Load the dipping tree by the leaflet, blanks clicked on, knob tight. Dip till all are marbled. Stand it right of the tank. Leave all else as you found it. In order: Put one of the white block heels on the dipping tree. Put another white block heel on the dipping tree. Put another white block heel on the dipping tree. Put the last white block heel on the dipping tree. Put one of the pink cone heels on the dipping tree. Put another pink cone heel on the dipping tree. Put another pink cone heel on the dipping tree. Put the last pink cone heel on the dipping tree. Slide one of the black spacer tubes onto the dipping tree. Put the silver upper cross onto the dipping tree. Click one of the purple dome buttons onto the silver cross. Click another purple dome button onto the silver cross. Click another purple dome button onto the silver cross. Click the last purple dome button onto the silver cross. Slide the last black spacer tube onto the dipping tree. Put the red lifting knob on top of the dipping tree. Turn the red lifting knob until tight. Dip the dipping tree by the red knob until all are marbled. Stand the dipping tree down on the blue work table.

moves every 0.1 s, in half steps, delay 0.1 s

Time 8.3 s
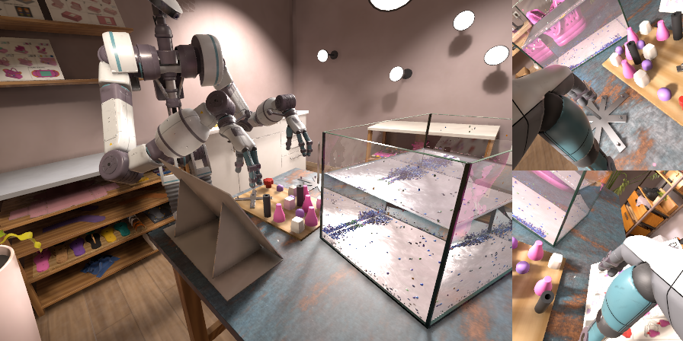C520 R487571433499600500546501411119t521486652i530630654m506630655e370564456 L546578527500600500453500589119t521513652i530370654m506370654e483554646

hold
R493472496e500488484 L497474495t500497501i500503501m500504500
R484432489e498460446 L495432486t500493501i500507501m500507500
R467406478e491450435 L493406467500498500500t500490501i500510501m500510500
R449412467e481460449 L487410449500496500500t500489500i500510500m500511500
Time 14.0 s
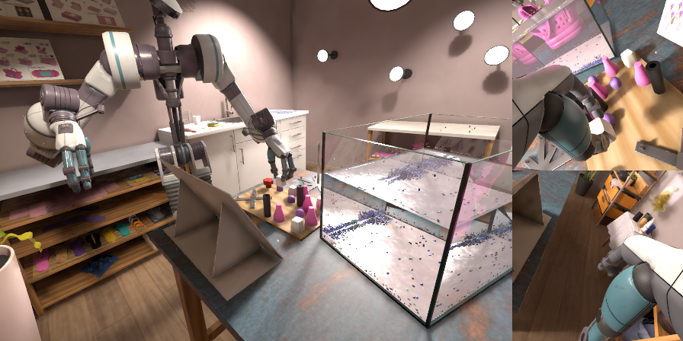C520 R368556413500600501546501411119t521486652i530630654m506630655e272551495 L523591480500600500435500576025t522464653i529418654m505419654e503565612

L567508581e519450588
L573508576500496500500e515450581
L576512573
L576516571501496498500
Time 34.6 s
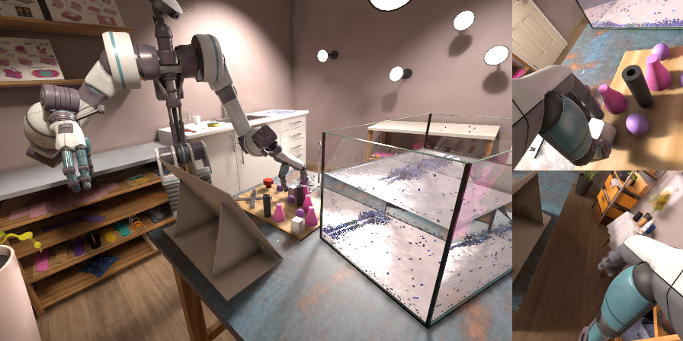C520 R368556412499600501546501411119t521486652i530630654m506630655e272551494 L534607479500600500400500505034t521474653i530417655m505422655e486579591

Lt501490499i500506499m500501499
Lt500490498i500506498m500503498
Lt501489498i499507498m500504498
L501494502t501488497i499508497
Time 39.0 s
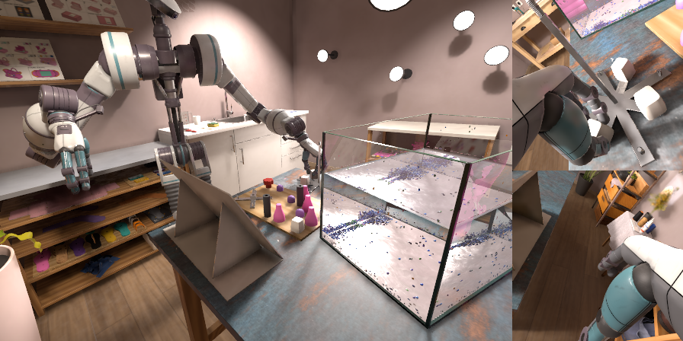C520 R367557413500600501546501411119t521486652i530630654m506630655e272551495 L567608525501600500423501564021t522469653i539435651m505421654e502543647

L505536505t505453481i490512494
L505510505t504459485i491511495m502517495
L509486507t505466489i495511495m503515495e516480509
L505482504t502478494i497509497m504515496
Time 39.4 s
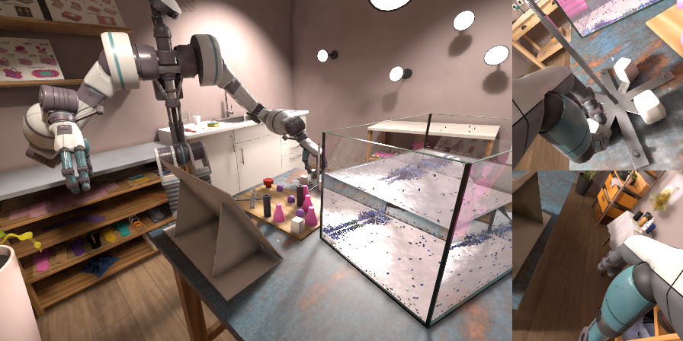C520 R368557412499600501546501411119t521486652i530630654m506630655e272551495 L567608526500600501423500564015t523459651i531431652m503417656e502542648

L502482499t499486495i499506497
Lt499487496i499505498m503515495
L496492499t498488496i499504498
Lt497489497m502514495
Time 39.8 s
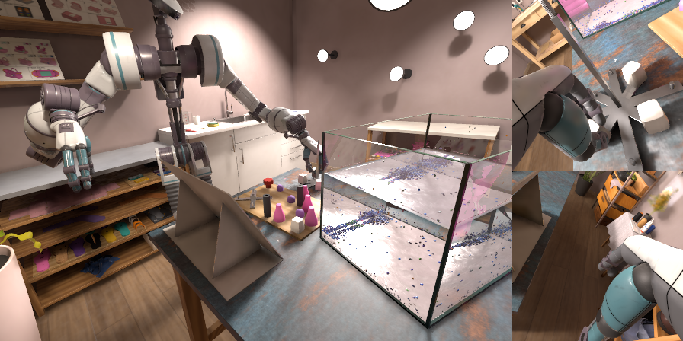C520 R368556412500600501546501411119t521486652i530630654m506630655e272551494 L568606526500600500423500564017t523461652i530431652m504417656e503541649

Lt497490497i500503499
Lt498493498i500502499m502510497
L500502500t499497499i500501500m500502499
L501506498t500499500i500499500m500499500
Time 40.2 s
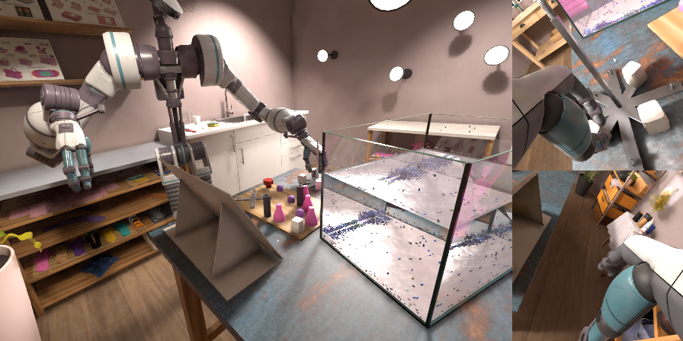C520 R369556412499600501546501411119t521486652i530630654m506630655e272551494 L568606526499600500423499564018t523463652i530431652m504417656e503541648

L501506498t500499500m500499500
Lt500500499i500498500m500498500
Lt500500499i500498500
Lt500502499i500496500m500496499
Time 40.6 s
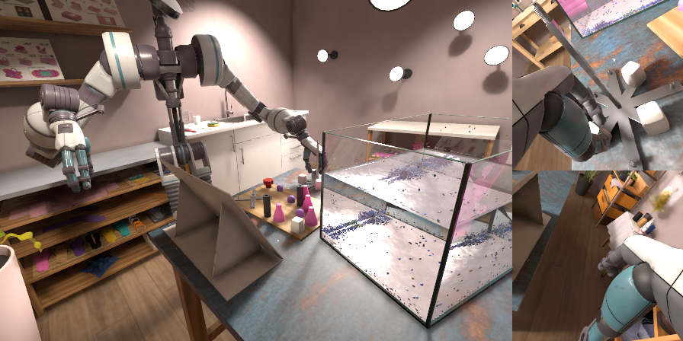C520 R368556412499600501546501411119t521486652i530630654m506630655e272551494 L568607525499600500423499564021t523464652i530430652m504415656e504541648

Lt500508500i500488501m501494499
L502492501t499505501i500492502m501500499
L504456499500502500500t499506501i500490502m501499499
L512422495500508500500t499506501i500491501m501498499
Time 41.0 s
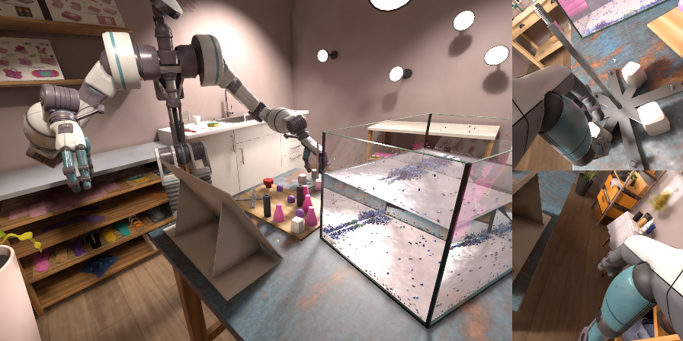C520 R368556412499600501546501411119t521486652i530630654m506630655e272551494 L568603525500600500424500564034t522470653i530419654m505413655e505539649

L529418485500520500500t499504501i500491501
L542432476502530501500
L549448466502536501500
L547460459500538500500
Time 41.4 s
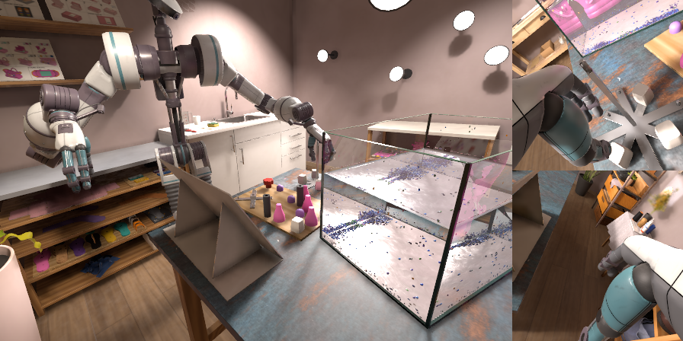C520 R368556412499600501546501411119t521486652i530630654m506630655e272551494 L576588520500600501437499578044t521474653i530411655m506409654e520525648

L540470453499538502500
L532474444499538502500
L523478438498538499500
L514484435498536499500
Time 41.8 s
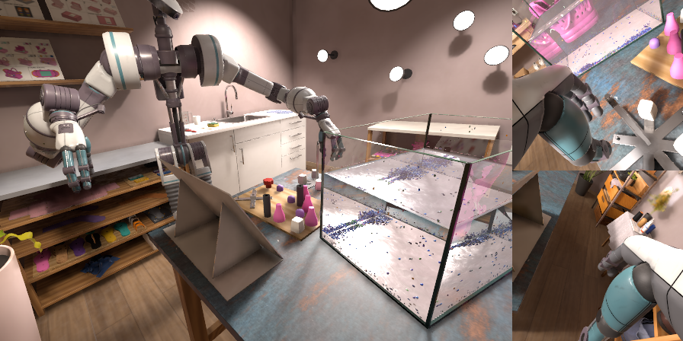C520 R368556412499600501546501411119t521486652i530630654m506630655e272551494 L583582509500600501462499592044t521474653i530411655m506409654e537510639

L504490439498530501500e560442446
L498494446498526501500e554440448
L494498453500524500500e540462453
L490496452500522500500e515520459
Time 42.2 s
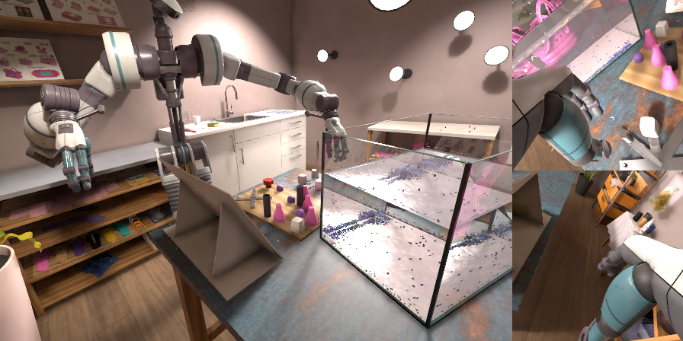C520 R368556412499600501546501411119t521486652i530630654m506630655e272550494 L583580497500600501482499598044t521474653i530410655m506409654e548498628

L483500448500522500500e497570460
L480498445498522499500e486594455
L474498437498524499500e479608440
L462500419500530500500e481610418
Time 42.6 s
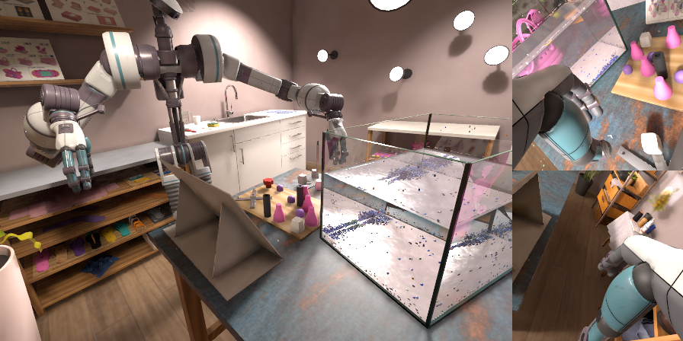C520 R368556412499600501546501411119t521486652i530630654m506630655e272551494 L579580486500600500498500600044t521474653i530410655m506409654e546516618

L449502405500534500500e492586402
L444504402500532500500
L441504405500530500500
L437508410500530500500
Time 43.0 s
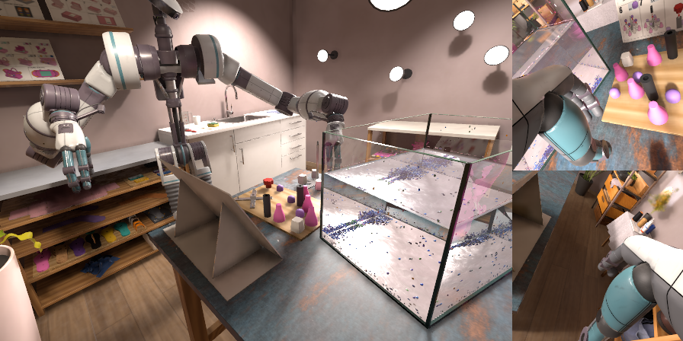C520 R368556412499600501546501411119t521486652i530630654m506630655e272551494 L568581465500600501522499598044t521474653i530410655m506409654e545531597

L433508411498528499500
L433510411498526499500
L431514413500526500500
L430514414500526500500
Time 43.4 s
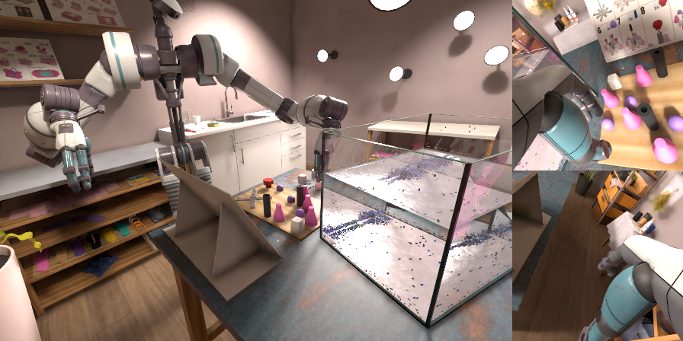C520 R368556412499600501546501411119t521486652i530630654m506630655e272551494 L553583447500600501541499591044t521474653i530410655m506409654e543538577

L430516416500524500500
L429518418500524500500
L429522418498524499500
L429526418498524499500
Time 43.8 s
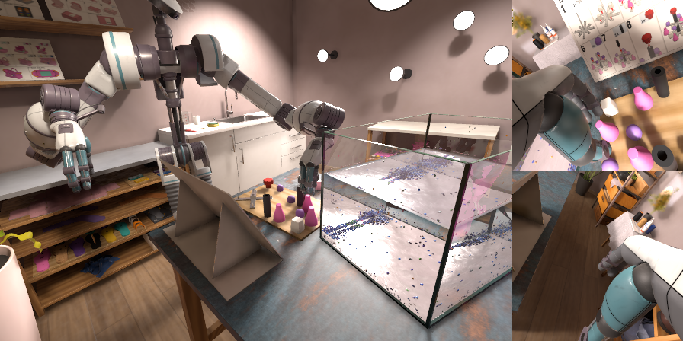C520 R368556412499600501546501411119t521486652i530630654m506630655e272551494 L538587429500600501557499582044t521474653i530410655m506409654e538543557

L436534424500522500500
L447544438500516500500
L462544456498510499500
L482526481
